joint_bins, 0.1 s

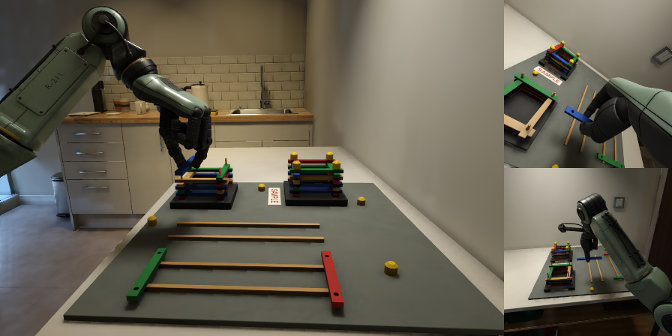R joints -38 9 126 -28 -106 33, 495 225 142, 1 -1 -100, 99 -17 1, 1, tips 20 42 148, 22 70 149, 8 54 76, -13 51 67. Torso joints 690. Base. Camera 605 -366 284, 2 96 -26, 100 -3 -2

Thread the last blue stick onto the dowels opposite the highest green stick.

118 133 121 123 126 136 0 128 128 128 128 128 128 128 128 128 128 128 128 128 128 128 128
